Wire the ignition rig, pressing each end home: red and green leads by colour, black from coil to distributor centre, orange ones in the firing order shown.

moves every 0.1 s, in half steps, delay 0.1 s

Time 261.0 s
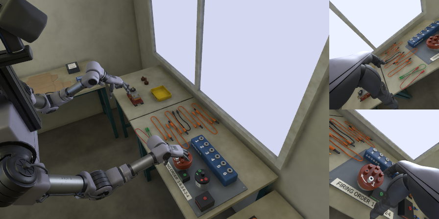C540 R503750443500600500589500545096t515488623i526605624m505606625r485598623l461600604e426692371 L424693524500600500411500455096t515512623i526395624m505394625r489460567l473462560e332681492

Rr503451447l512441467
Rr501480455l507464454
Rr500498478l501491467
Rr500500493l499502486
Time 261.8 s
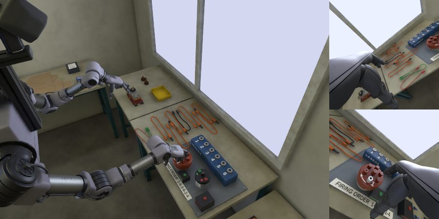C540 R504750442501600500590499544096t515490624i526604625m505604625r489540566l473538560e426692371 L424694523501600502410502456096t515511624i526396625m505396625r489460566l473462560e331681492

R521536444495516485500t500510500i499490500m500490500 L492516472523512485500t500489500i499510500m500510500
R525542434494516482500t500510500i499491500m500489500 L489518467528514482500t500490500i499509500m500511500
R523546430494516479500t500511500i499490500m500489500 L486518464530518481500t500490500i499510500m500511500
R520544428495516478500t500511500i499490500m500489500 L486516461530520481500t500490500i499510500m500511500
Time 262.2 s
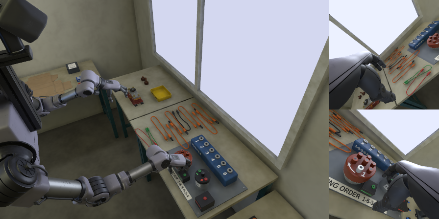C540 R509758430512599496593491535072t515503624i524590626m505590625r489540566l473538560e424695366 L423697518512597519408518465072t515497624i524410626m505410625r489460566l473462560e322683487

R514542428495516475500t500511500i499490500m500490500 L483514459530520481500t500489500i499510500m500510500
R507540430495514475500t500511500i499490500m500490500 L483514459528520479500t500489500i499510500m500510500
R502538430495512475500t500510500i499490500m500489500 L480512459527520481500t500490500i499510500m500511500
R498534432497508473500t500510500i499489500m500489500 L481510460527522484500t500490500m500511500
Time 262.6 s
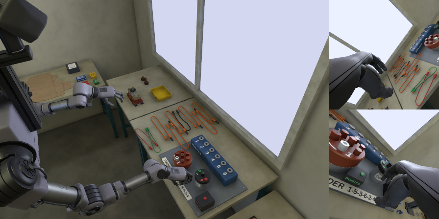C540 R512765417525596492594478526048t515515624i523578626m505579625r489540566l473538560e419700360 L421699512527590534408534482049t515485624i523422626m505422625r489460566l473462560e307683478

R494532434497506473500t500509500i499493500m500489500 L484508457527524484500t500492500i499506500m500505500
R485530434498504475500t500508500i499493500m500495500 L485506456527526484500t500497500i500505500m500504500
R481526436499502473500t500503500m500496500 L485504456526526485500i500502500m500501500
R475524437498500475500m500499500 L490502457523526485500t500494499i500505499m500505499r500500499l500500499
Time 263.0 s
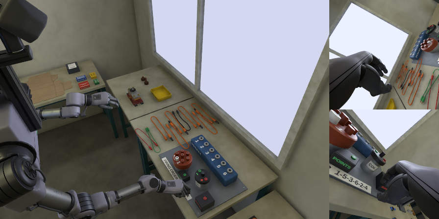C540 R511772402544589489589459522024t515527624i522566626m505566625r489540566l473538560e411704354 L418700502545577545412547508029t515476624i522431626m505432625r489460566l473462560e296681470

R471522438498498475500t500506499i500495499m500495499r500500499l500500499 L495500456520528486500t500499500i500501500m500501500r500499500l500500499
R470516440498494477500t500501500i500499500m500499500r500501500 L500496457516528487500t500497499i500502499m500502499r500499500
R467512443498492480500t500501500r500500501 L501494459512528486500t500501500i500499500m500498500r500500501l500500501
R465508446499490483500i500502500r500500501 L503492460509526487500
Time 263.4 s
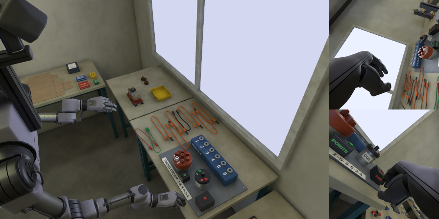C540 R506776389558581490580446525018t515530624i522563626m505563625r489540566l473538559e401706349 L417699493560566545420552531024t515473624i522434625m505434625r489459566l473462559e290678466

R462504449500490484500m500501500l500500501 L503488463507524485500
R459500452499488486500 L500488463506524487500
R458496456499488486500 L500486463505522485500
R454494461499486489500 L499486462506524487500
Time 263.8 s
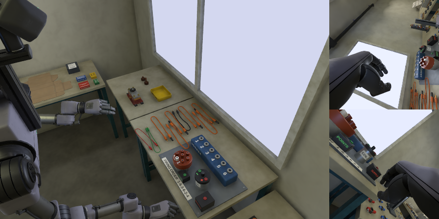C540 R499777380566575494573439531019t515530624i522564625m505564625r489540567l473538560e392706344 L418697486572558538431557545026t515473624i522433625m505432625r489460566l473462560e288676465

R451492465499484492500 L494488461506524487500
R448486471499482492500 L491490458509526487500
R444484476501482493500 L488494456512526486500
R440482480500480494500 L485496453516528487500
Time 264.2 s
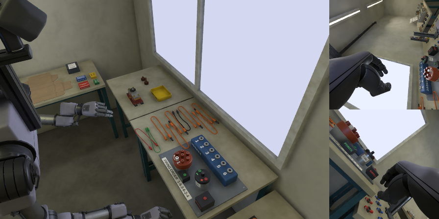C540 R488774373571570503564434540020t515530624i522564625m505564625r489540567l473538560e381706339 L417693476584547526447560561026t515473624i522433625m505432625r489460566l473462560e287675464

R439480485500478494500 L482500450519528487500
R437480488501474496500 L481504449523528485500
R437480488501472498500 L479508445523528485500
R438478492500472500500 L480510443523530485500
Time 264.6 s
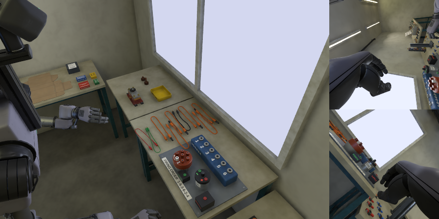C540 R475770370571569514555433550020t515530624i522564625m505564625r489540567l473538560e370703332 L414693466592535516466554577026t515473624i522433625m505432625r489460566l473462560e286675462

R441478495499474502500 L482512445525530487500
R440480496497472503500 L480514443526528485500
R440480496497470503500 L481516442525528487500
R442478497496470505500 L481518439525528487500
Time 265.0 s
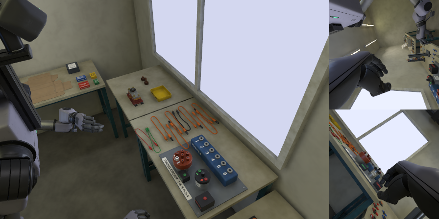C540 R463766369566570526546435560020t515530624i522564625m505564625r489540567l473538560e362700324 L410695453597524502488541590026t515473624i522433625m505432625r489460566l473462560e286677458

R445478500496472505500 L484518442525528487500
R445478500495472506500 L484520442525528487500
R443478501495470506500 L486520440525530487500
R446478501493470508500 L487518439525530487500
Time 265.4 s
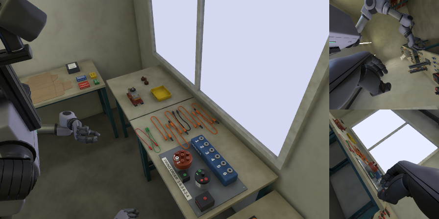C540 R450762370557574536535439571020t515530624i522564625m505564625r489540567l473538560e356695315 L406699440598516487509525596026t515473624i522433625m505432625r489460566l473462560e288681451

R449480504493472508500 L489518443525528487500
R455482503495476506500 L490516450522524490500
R461484503495478506500 L491516458518522492500
R468486504496482505500 L493512468514518493500
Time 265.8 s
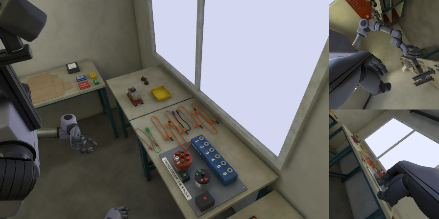C540 R440758370546578541524444579020t515530624i522564625m505564625r489540567l473538560e353691307 L404702428595511471528508596026t515473624i522433625m505432625r489460566l473462560e291686445

R476490503497486503500 L495508475511514493500
R485494503499492502500 L496504483508508497500
L498502493503504500500
hold
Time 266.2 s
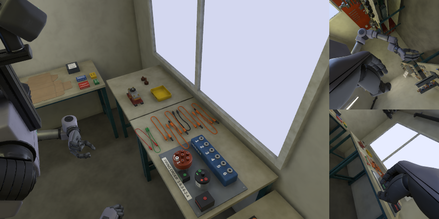C540 R435756371541580543519446582020t515530624i522564625m505564625r489540567l473538560e352689303 L402704423593510464536500593026t515473624i522433625m505432625r489460566l473462560e293688442

R500500500
hold
B501501499
B502505498
B505510495
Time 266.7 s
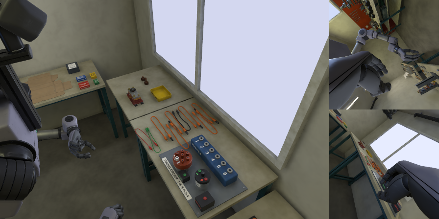C540 R435756371541580543519446582020t515530624i522564625m505564625r489540567l473538560e352689303 L403704424593510464536500593026t515473624i522433625m505432625r489460566l473462560e293689442

B507515493
B510520490
B512525488
B515530484
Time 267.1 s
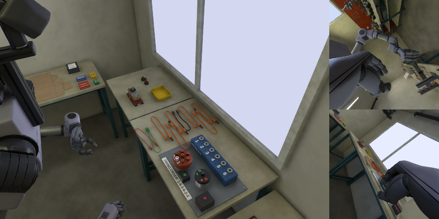C540 R435756376542580542520446582020t515530624i522564625m505564625r489540567l473538560e351689309 L403704430592510462538500592026t515473624i522433625m505432625r489460566l473462560e295689449

B518535482
B520539480
B522543479
B524547477
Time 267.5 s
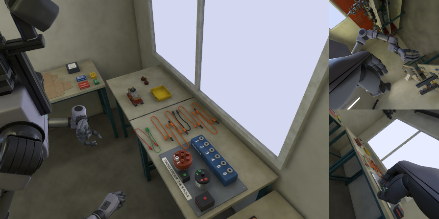C540 R435756389544580540525446581020t515530624i522564625m505564625r489540567l473538560e348689325 L406704444590510457543500590026t515473624i522433625m505432625r489460566l473462560e298689467

B526550475
B528554472
B529557471
B531560470
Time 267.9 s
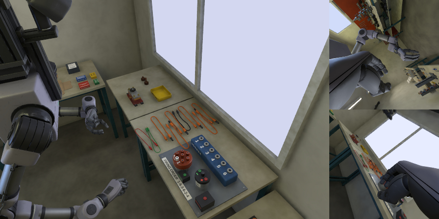C540 R436756407547580537530446579020t515530624i522564625m505564625r489540567l473538560e344689349 L412704464586510451550500587026t515473624i522433625m505432625r489460566l473462560e305689494

B532563468
B534565467
B535567466
B536568466
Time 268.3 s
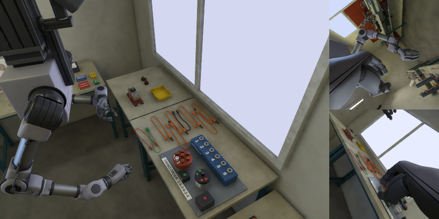C540 R439756426550580533537446576020t515530624i522564625m505564625r489540567l473538560e343689379 L419704485582510444556500583026t515473624i522433625m505432625r489460566l473462560e317689527

B537569465
B536569465
B537571463
B538572463
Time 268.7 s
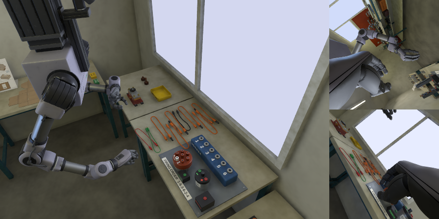C540 R445756453553580527545446571020t515530624i522564625m505564625r489540567l473538560e344689412 L432704513575510435565500576026t515473624i522433625m505432625r489460566l473462560e333689562

B537571464
B536569466
B535567466
B535566466
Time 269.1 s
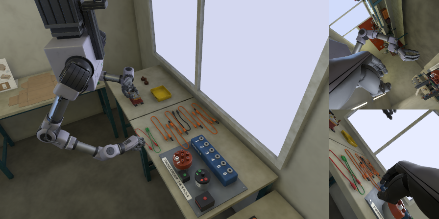C540 R453756474556580522551446567020t515530624i522564625m505564625r489540567l473538560e349689447 L445704536569510429572500570026t515473624i522433625m505432625r489460566l473462560e353689598

B535566466
B533563468
B532561469
B530558471
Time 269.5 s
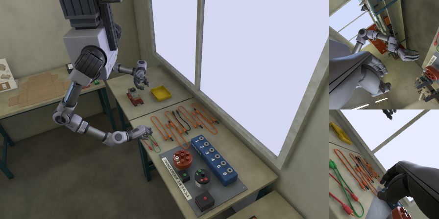C540 R464756498558580516558446561020t515530624i522564625m505564625r489540567l473538560e357689478 L463704560561510422579500562026t515473624i522433625m505432625r489460566l473462560e375689627

B528555472
B527553473
B524548476
B522544478
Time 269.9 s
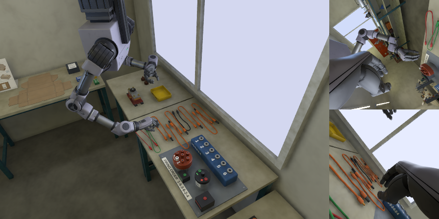C540 R473756513559580512562446557020t515530624i522564625m505564625r489540567l473538560e365689504 L476704575556510418583500556026t515473624i522433625m505432625r489460566l473462560e396689652

B520540480
B518536482
B516532484
B514527486
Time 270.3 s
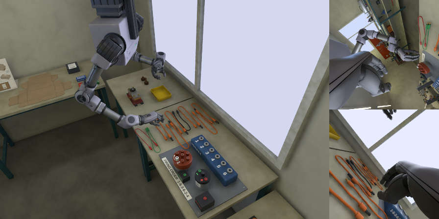C540 R481756526559580508566446553020t515530624i522564625m505564625r489540567l473538560e373689522 L488704587550510414586500550026t515473624i522433625m505432625r489460566l473462560e413689668

B511522489
B509517491
B506512494
B503507497
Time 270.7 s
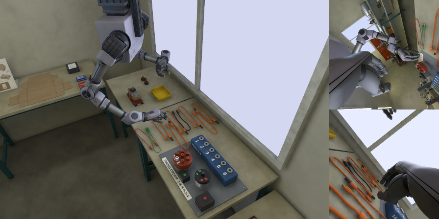C540 R486756532559580506567446551020t515530624i522564625m505564625r489540567l473538560e378689533 L495704593547510413588500548026t515473624i522433625m505432625r489460566l473462560e423689677

hold
hold
hold
hold
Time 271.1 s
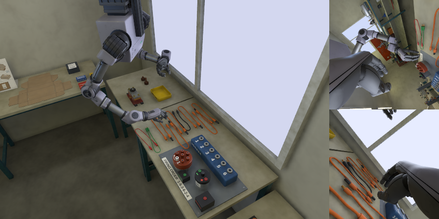C540 R486756533559580506567446551020t515530624i522564625m505564625r489540567l473538560e379689534 L495704594547510412588500548026t515473624i522433625m505432625r489460566l473462560e424689678

hold
R480510499499500507500
R457522500500500516500
R432534500500502524500
R418540501500502531500
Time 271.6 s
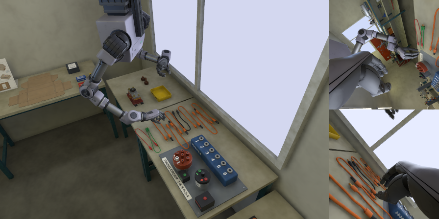C540 R482758533555583506570450551020t515530624i522564625m505564625r489540567l473538560e377688534 L495704594547510412588500548026t515473624i522433625m505432625r489460566l473462560e424689678

R409544501500502534500
R412544501500504534500
R428542504501504530500
R445538508500504524500
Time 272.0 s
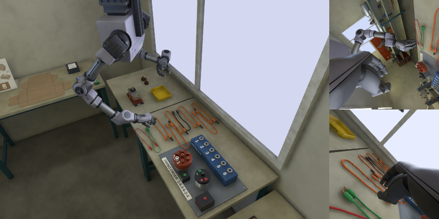C540 R462769533533594505582469549020t515530624i522564625m505564625r489540567l473538560e370681531 L495704594547510412588500547026t515473624i522433625m505432625r489460566l473462560e424689678

R468534512500506518500
R487528515501506514500
R501516508501504508500
R502506501
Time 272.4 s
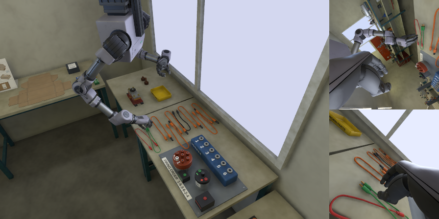C540 R456775535522598504586479546020t515530624i522564625m505564625r489540567l473538560e369680532 L495704594547510412588500548026t515473624i522433625m505432625r489460566l473462560e424689678

hold
hold
hold
R504500501502500504500
R507500501503500505500
